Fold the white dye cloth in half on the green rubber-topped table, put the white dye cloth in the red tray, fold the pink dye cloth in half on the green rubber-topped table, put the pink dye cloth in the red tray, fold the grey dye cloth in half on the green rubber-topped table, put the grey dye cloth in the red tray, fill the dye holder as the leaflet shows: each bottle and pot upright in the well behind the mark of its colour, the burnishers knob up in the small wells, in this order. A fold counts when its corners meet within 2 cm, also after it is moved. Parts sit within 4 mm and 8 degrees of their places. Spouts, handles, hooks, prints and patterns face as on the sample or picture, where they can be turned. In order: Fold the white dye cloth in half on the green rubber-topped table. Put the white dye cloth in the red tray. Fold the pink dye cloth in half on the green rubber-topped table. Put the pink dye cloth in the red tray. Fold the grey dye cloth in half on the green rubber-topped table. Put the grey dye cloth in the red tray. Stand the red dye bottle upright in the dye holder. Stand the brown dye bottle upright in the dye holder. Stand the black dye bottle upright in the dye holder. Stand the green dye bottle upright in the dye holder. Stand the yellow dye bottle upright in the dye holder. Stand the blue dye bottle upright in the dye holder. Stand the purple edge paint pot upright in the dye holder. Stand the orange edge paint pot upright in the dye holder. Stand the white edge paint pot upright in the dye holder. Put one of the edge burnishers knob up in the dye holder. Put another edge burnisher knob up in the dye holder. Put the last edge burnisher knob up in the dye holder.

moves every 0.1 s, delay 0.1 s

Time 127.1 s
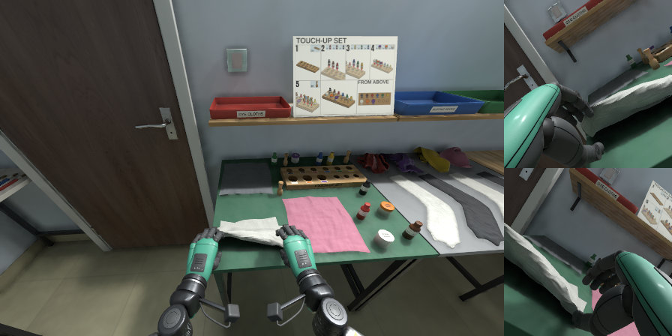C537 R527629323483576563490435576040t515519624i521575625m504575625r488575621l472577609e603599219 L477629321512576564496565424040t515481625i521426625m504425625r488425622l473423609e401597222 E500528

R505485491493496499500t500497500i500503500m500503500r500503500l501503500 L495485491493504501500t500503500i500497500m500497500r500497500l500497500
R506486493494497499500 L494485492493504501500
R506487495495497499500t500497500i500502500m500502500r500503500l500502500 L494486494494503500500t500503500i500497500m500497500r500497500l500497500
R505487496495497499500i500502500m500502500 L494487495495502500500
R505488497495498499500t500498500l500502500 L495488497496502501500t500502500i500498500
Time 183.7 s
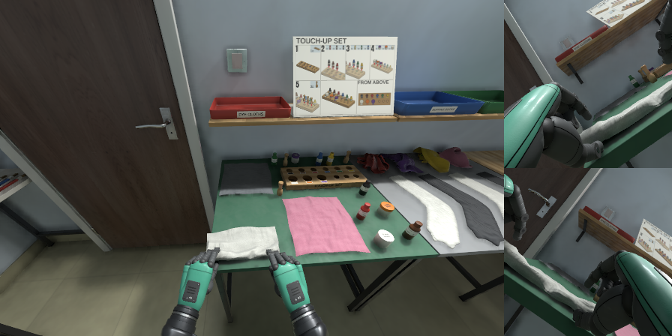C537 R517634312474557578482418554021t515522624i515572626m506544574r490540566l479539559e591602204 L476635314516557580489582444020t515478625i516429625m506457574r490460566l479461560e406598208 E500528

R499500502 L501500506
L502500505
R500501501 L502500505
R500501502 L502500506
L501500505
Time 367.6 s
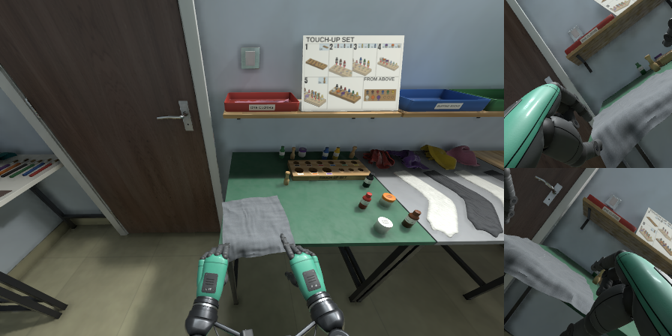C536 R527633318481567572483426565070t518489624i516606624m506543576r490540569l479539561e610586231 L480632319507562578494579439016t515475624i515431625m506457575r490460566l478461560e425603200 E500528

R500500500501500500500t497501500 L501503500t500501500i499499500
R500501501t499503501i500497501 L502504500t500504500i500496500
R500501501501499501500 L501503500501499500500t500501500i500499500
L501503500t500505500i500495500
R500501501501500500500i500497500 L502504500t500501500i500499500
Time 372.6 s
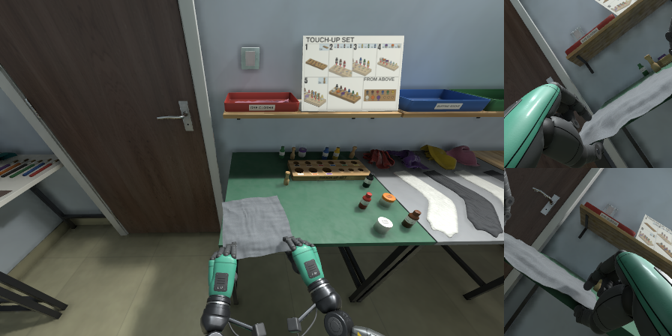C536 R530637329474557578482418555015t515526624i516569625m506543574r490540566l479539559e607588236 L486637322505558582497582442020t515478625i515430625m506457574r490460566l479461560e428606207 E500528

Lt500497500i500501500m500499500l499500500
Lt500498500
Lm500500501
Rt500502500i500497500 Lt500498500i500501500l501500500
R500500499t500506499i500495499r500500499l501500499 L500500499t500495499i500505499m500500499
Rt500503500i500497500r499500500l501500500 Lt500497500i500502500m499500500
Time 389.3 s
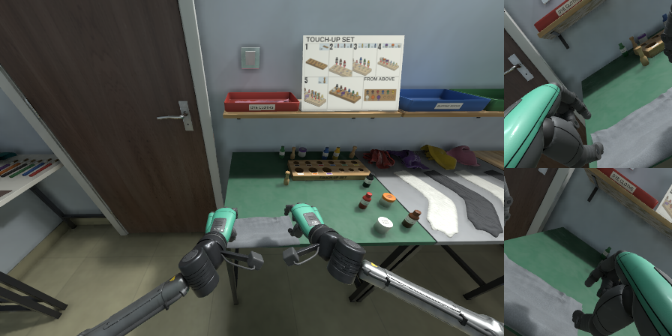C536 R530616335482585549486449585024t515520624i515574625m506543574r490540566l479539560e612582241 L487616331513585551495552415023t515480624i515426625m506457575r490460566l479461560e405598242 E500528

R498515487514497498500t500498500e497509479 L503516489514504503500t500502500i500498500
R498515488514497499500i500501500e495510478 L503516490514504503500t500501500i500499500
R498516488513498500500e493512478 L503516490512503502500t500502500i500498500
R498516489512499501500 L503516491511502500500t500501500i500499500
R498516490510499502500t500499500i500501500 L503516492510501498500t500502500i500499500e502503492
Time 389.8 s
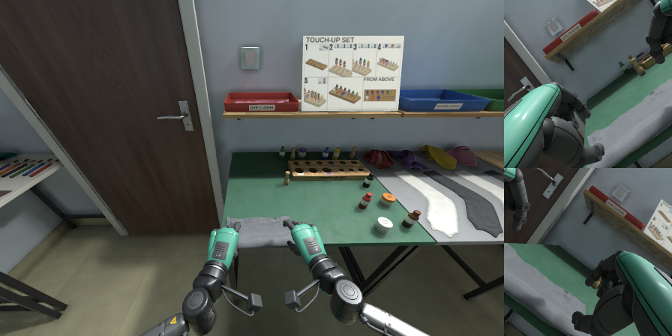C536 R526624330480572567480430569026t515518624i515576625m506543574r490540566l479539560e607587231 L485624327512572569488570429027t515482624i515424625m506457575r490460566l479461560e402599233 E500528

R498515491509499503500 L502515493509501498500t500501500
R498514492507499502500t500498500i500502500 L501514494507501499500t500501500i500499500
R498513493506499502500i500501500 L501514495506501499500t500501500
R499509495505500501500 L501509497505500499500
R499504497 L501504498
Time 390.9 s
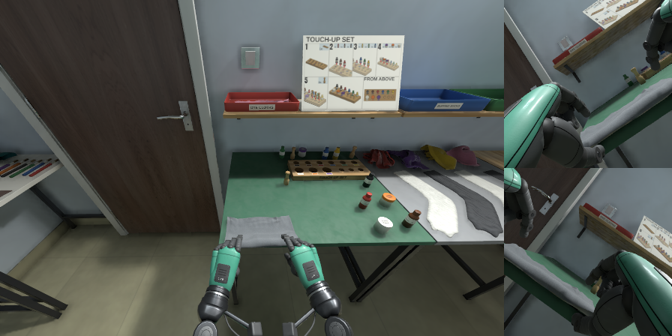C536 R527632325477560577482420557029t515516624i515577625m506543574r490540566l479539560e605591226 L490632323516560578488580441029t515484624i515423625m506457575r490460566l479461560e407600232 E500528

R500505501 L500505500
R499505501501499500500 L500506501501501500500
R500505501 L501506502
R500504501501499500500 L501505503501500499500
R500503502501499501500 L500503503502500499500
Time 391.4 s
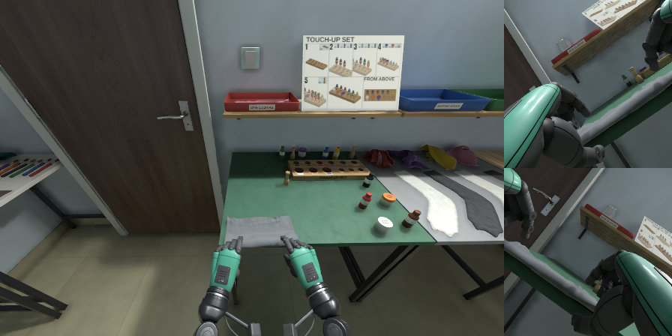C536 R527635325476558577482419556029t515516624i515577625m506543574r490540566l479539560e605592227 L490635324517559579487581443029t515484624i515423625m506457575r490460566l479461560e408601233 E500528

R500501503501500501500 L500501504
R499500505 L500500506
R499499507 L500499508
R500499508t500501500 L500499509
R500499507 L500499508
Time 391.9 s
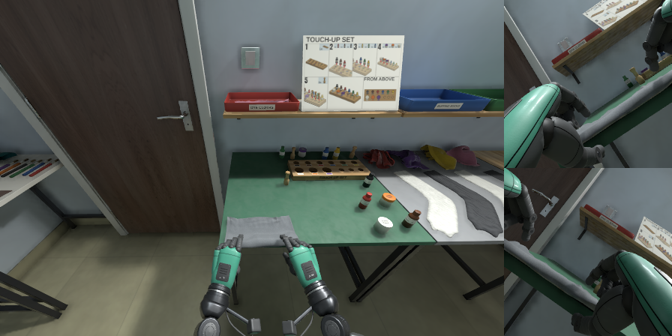C536 R527635327475557578483418555029t515516624i515577625m506543574r490540566l479539560e603593228 L490636327518557580488582444029t515484624i515423625m506457575r490460566l479461560e408601234 E500528

R500498506t500502500i499498500 L500498506t500498500i500502500
R500495504t500504500i500496500l500500499 L500495504t500495500i500505500m500500499
R500492503t500501500i500498500l500501500 L500492503t500497500i500502500m499500500
R501491502t500502500i500497500l500501500 L500492502t500496500i500503500m500500499
R501492501t501507499i501493499m500500498r500501498l500500499 L500493501t501491499i501508499m500500498r500500498l500499498
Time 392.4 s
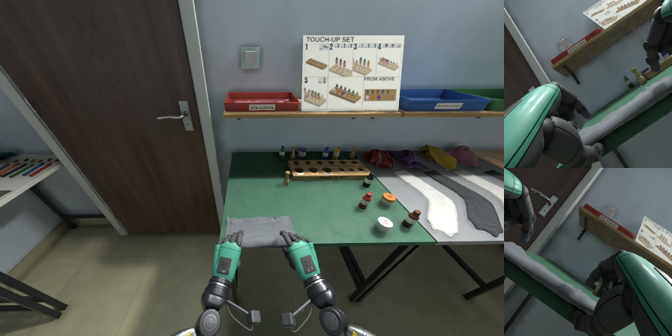C536 R527633330475557578483418555024t515519624i515574625m506543574r490540566l479539559e603593229 L490634330518557580488582444024t515480625i515426625m506457574r490460566l479461560e409601235 E500528

R500494501t500499500i500499500m500501500r500501500l500499500 L500494501t500497500i500503500m501500500r501500500l500499500
R500496501t500504500i500495499l500499500 L500495501t500493499i500507499m500500499r500500499l500500499
R500496502t499499501i499501501 L500496502t499503500i499498500m500500502r500500501l500500501
R500497503t500502500i500497500 L500497502t500501500i500499500
R500498504t501508499i501492499m500500498r500500498l501501498 L500498503t500503501r500500501
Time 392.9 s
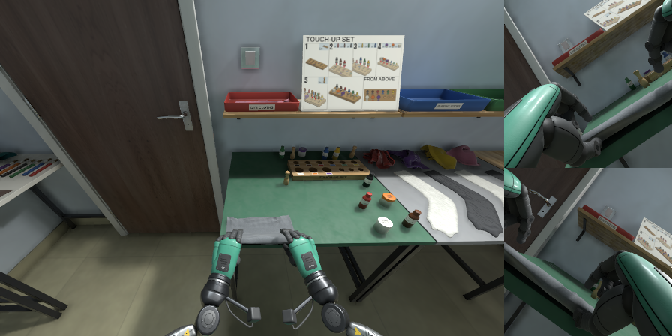C536 R527630331475557578483418555020t515522624i515571625m506544574r490541566l478539559e604592229 L490631331518557580488582444016t515475624i515431625m506457574r490460565l478461559e408601235 E500528

R500499505t500502500i500498500m500500501r500499500l501500500 L500498503t500501500
Rt500499500i500502500r500500501 L500499502
Rt499497501i499505501
Rl500500501
hold
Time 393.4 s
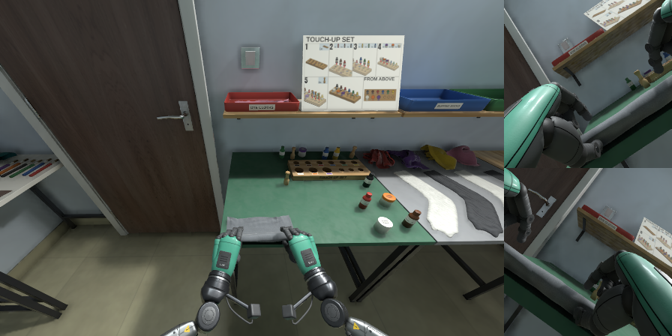C536 R527630333475557578483418555018t515524624i515570626m506544574r490541566l479539560e604593230 L490631332518557580488582444018t515477624i516430625m506457575r490460566l478461559e408601236 E500528

Rt500501500i500499500 Lt500498500i499501500
R500500500499500499500 L500500500499500500500t500497500i500501500m500500499
R500500500498500499500t500503500i500497500 L500500500498501501500t501492499i501506499m500500497r500500498l501500498
R500500500498500499500t500505499i500495499m500500499r500500499l500500499 L500500500497501501500t500498500i500502500m500499500r500500501l501500500
R500501500498500499500t500502500i500497500m500499500r500499500l500500499 Lt500497500i500503500m499500500r500500499
R500501500498500499500t500502499i500497499 L500501500498500501500t499501501i499498501m500500502r500500501l500500501
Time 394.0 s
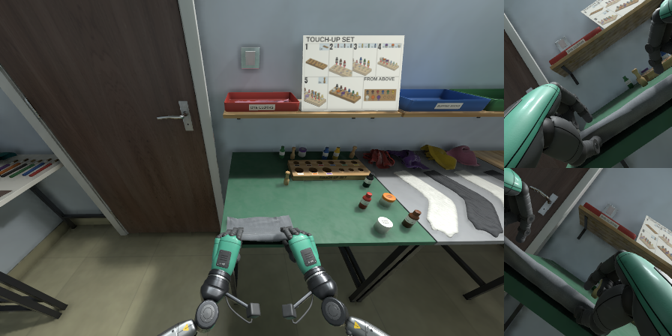C536 R527630333476560577482420557013t515527624i515567625m506544574r490541566l479539559e604592230 L490631332518560578487580442012t516472624i516433625m506456573r490460565l479461559e408601236 E500528

R501501499498500499500t501506499i501493499m500500498r500500498l500500499 L500502500498500501500i499500500m500500501
R501501499498500499500t500499500i500501500m500501500r500501500l500500501 L500501499497500500500t500494499i500506499m500500499r500500499l500500499
R500501500498500499500t500502500i500497500m500500499r500501499l501500500 L500501499497500500500t500497500i500504500m500499500r500500501l500501500
R500501500498500499500t499498501i499501501m500500501r500500501l500500501 L499501500498500501500m500500501
R501501500497500500500 L499501500498500501500t500498500m500500501r500500501l500500501
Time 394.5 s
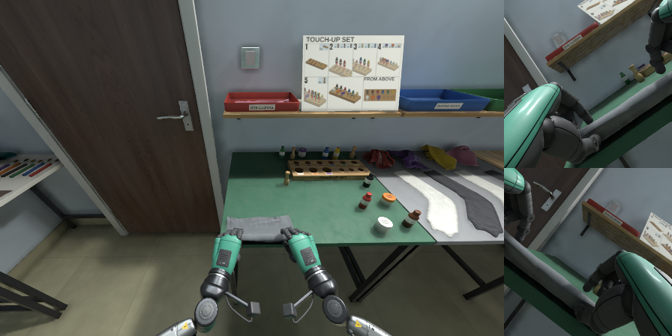C536 R528631332477563574481422560009t515529624i516564625m507544573r490541565l479539559e604592230 L490632331517563576486577438007t515469624i515436625m506456573r490460566l479461559e408601236 E500528

R501502499497500500500t501506499i501494499m500500499r500500499l500500499 L500501499498500501500t501491498i501507498m500500498r500500498l500499499
R500502498498500499500t500504500i500496500m500500501r500500501l501500500 L500502498498500500500t500496500i500504500m499500500r500500499l500499500
R501502498498500499500t500504500i501495500 L499502498497500500500t500497501m500500501r500500501
R501501498498500499500t499502501i500497501r500500501 L499502498i500501501r500500501
Rt500503500i501495500 L500501498499500501500t499497500i500504500
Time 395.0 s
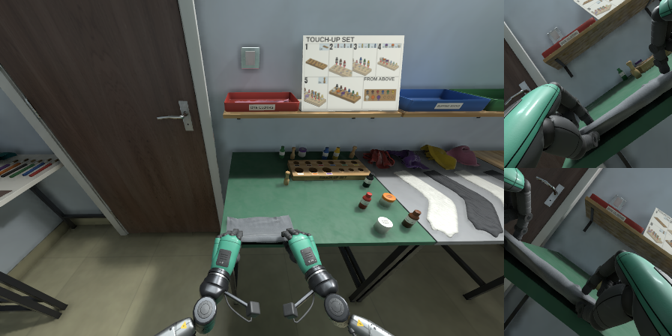C536 R528633332477566571480425563003t515533624i516559625m507543574r490540566l479539559e605592229 L490633331517567573486575435001t515464624i516440625m506457574r490460566l478461559e407600235 E500528

Rt500504500i501495500 Lt500495499
Rt500505500i501494500 Lt500494499i501504500
Ri500495499 Lt500496500i500504500
Rt500504500i500494499 Lt500497500i501504500
Rt500505500i501495499 Lt500496501i501505500
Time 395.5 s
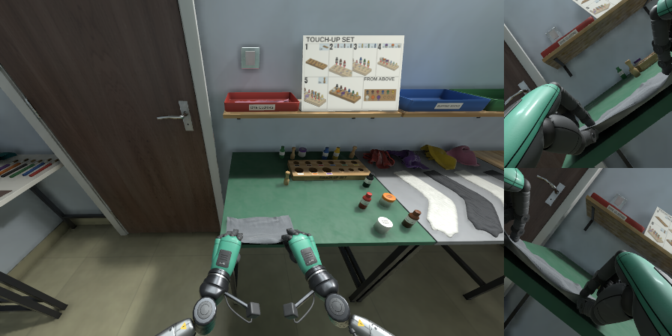C536 R528633331478567571479426564000t515537625i516552626m507543574r490540566l479539559e605591229 L490633330516567573485574435000t515459624i516444626m506456575r490460566l478460559e407600235 E500528

Rt500506500i501495499 Lt500494500i501506499
R500500500t500507499 Li501507498
Rt500507498 Lt500494498i501506498
Rt501513495i502488495m500500498r500500498l500501498 Lt501487496i502515496m500500498r500500499l501500499
R500499500t502519492i503481492m500500497r500500497l500500497 L499499500t501481493i503521492m500500497r500500497l501500497
R500495501t502521492i503480492m500500497 L499495501t502478492i504524491m500500497
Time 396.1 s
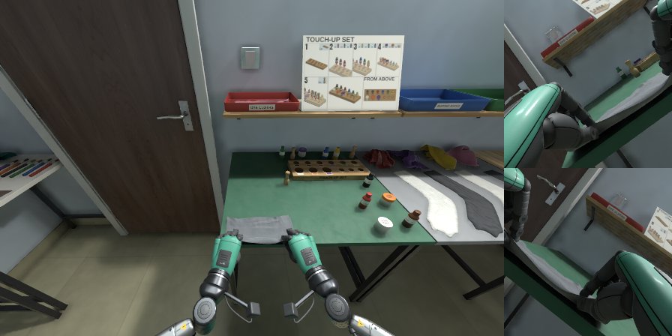C536 R528633331478567571479426564000t515539625i517553626m507543573r490540565l479539558e605591229 L490633330516567573485574435000t515458626i516444627m506456574r490460566l479460559e407600235 E500528

R500490503m500500497r500500497l501500497 L500490503m500500497r500500497
R500486504m500500497r500500497 L500485505m500500497r500500497l500500498
R500484505499501500500m500500497l501501498 L500483506t502476491m500500497l500500498
R500483507i502481492m500500497r500500497l500500498 L500481506m500500497r500500497l501499498
R500480508m500500497l500500498 L500480507500501499500m500500497r500500497l501499498e495495509
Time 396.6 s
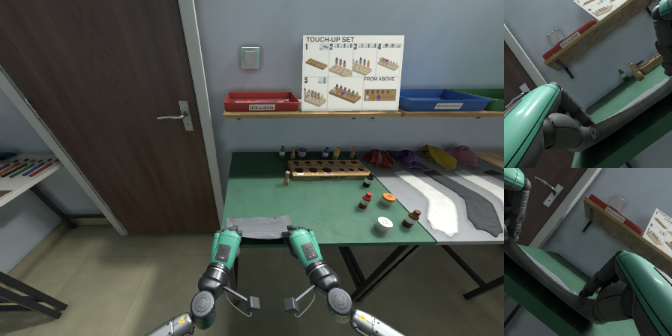C536 R528627333478567571480426564000t516538625i518551626m507544569r490540561l479540555e606590231 L490627332516567573485574435000t515460626i516446626m506456569r490460561l479460555e406600237 E500528

R500478509m500500497r500500497l500500498 L500478509499501499500m500500497l500499498
R500477510499501500500t501523492m500500497l500501498 L500477511m500500497r500499497l500500498
R500477512m500500497r499501498 L500477512498500501500m500500497l500500498
R499477512498500500500m500501498 L499476512l500499498
R499478512i502480491l500501499 L499478512498501501500m500499498r499499499
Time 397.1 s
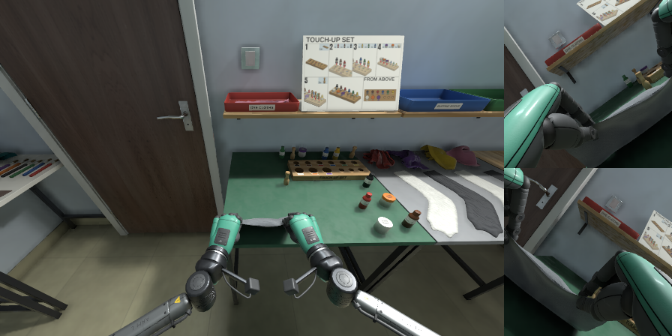C536 R528615339479568570481427565000t516539626i518551626m507544564r490541557l479540552e608587236 L490615338517569571485573433000t515460626i516446626m506456564r490459557l479459552e405597243 E500528

R500480512498500499500m500501499r500501499 L500480512
R500483511l500501499 L500482511499500500500r500498499
R500485510r500502499 L500484510499500500500
R500487508499500500500 L500487509499500500500
R500488507 L500489508499500500500
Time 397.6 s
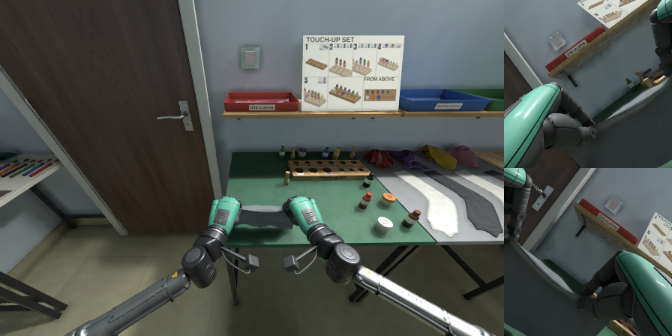C536 R528606345479570568480429567000t515540625i517552626m507545563r490542556l478542551e610584242 L490606344517570569484571432000t515460626i516446626m506455563r490457556l478458551e405595249 E500528

R500493504 L500493504
Re501497505
hold
L499500500
R500499500
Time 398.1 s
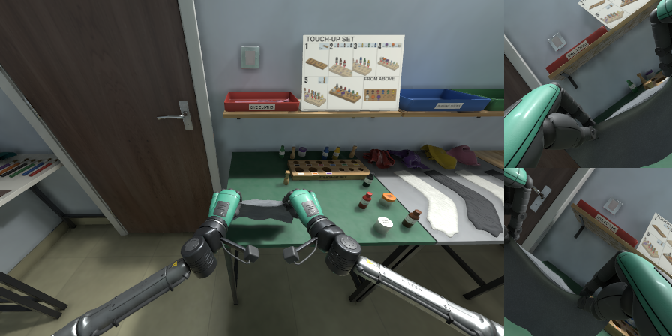C536 R528604346480571568480429568000t515540625i517552626m507545563r490543556l478542551e610583244 L490603345517571568484570431000t515460626i516446626m506455563r490457556l478458551e405595250 E500528

hold
hold
hold
hold
hold
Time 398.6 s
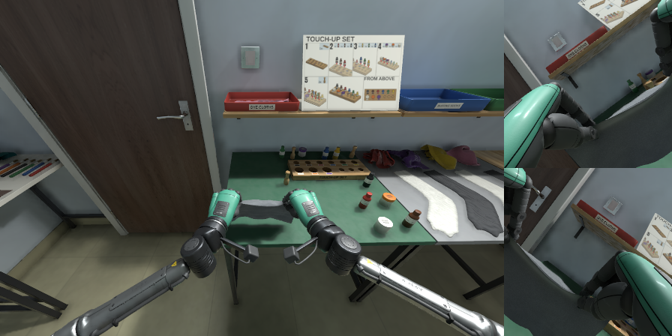C536 R528603346479571568480429568000t515540625i517552626m507545563r490543556l478542551e610583244 L490603345517571569484571431000t515460626i516446626m506455563r490457556l478458551e405595250 E500528

hold
hold
hold
hold
hold
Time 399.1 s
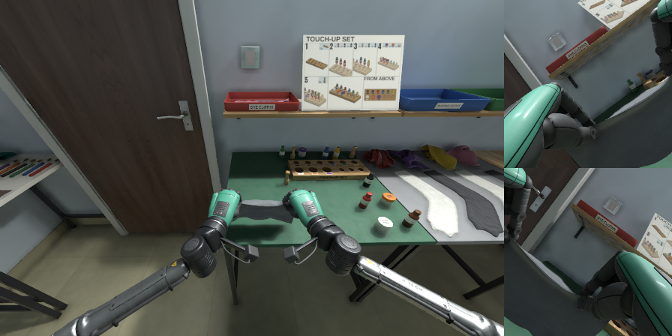C536 R528603346479571568480429568000t515540625i517552626m507545563r490543556l478542551e610583244 L490603345517571569484571431000t515460626i516446626m506455563r490457556l478458551e405595250 E500528

hold
hold
R499493503 L500493503e498495506
R499487507500501500500 L499487506
R499483509 L499483508
R499483508 L499483508
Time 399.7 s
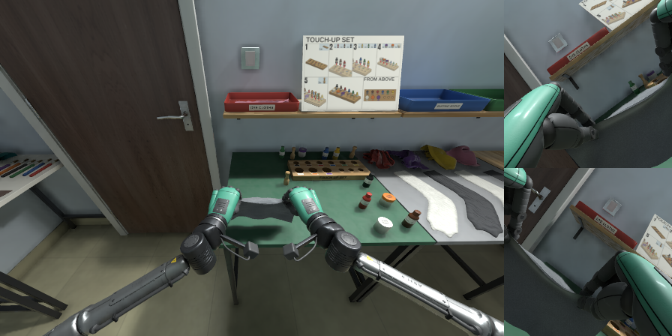C536 R528600348480571568481429568000t515540625i517552626m507545563r490543556l478542551e610582247 L489600347517571569484571431000t515460626i516446626m506455563r490457556l478458551e404593253 E500528

R499481508 L499480509500501500500
R499480509 L499480509
R499478509 L499478510
R498476510 L499476510
R498474510500501499500 L499474510
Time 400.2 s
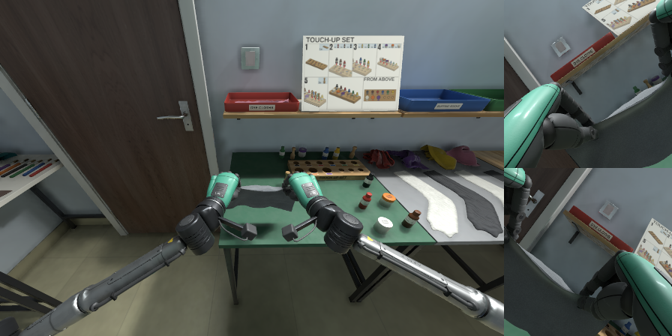C536 R527591352480571568481429568000t515540625i517552626m507545563r490543556l478542551e610580251 L489591352517571568483570431000t515460626i516446626m506455563r490457556l478458551e404591258 E500528

R498473510 L498473509e498489515
R498471509 L498471509501501500500
R498469508 L498469509
R498467507e499487516 L498467507
R498465505e499486516 L498466505
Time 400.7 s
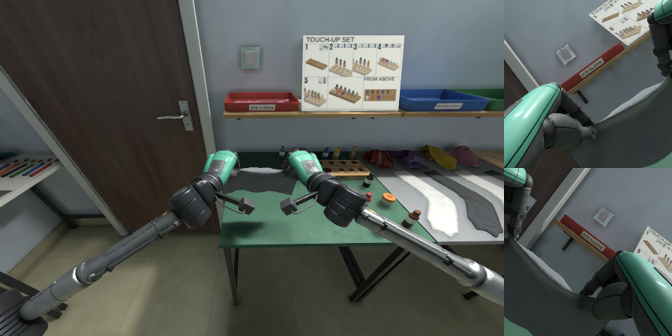C536 R526575358481571568481429568000t515540625i517552626m507545563r490543556l478542551e609574261 L488575357518571569483571432000t515460626i516446626m506455563r490457556l478458551e404584267 E500528

R498465504500501500500e498487515 L497465504
R497464503501501500500e497488514 L498464503501500500500
R497463502 L498463502
R497463501501500501500 L497463502501500500500
R497464502 L497464502501501500500
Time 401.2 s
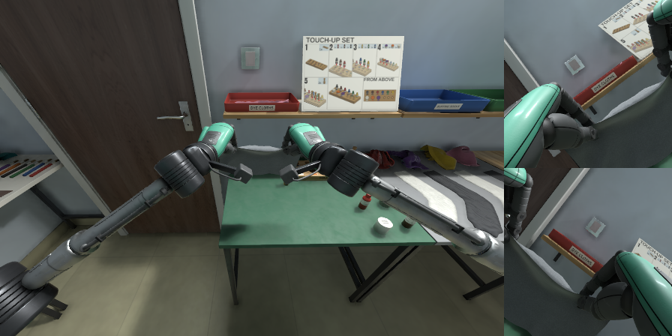C536 R522558360481570569481429568000t515540625i517552626m507545563r490543556l478542551e605568269 L483558359517570569483571432000t515460626i516446626m506455563r490457556l478458551e402578273 E500528

R498465502501500500500 L498465502
R498465502 L498466501501500500500e502483514
R498466501501500500500 L498466501
R498469501 L497468501501500499500
R498470501502500501500e495486511 L498470501501500499500
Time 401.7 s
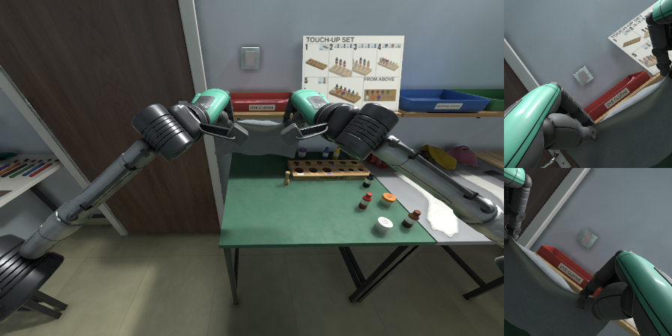C536 R524539361481569570482428567000t515540625i517552626m507545563r490543556l478542551e605562275 L486540360518569570482572433000t515460626i516446626m506455563r490457556l478458551e406570281 E500528

R498472501 L498472500502500500500
R499474500 L498473500
R498475500 L498475500
R498477500501500500500 L498477500
R499479500 L498479500
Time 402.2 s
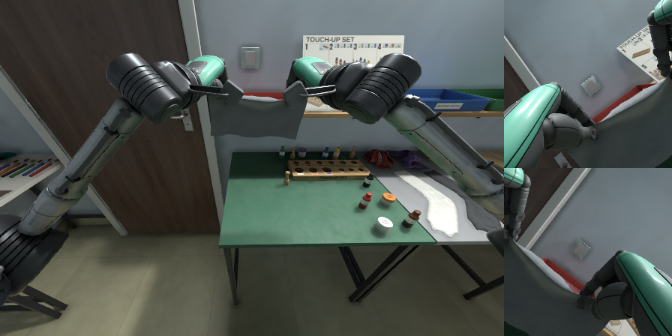C536 R522524361481568571482427566000t515540625i517552626m507545563r490543556l478542551e601555281 L485524361519568571483574435000t515460626i516446626m506455563r490457556l478458551e409562286 E500528

R499480500 L499480500501500500500
R499481500 L499481500
R499482500 L499483499e501489504
R499489500501500500500 L499489499e499492502
hold
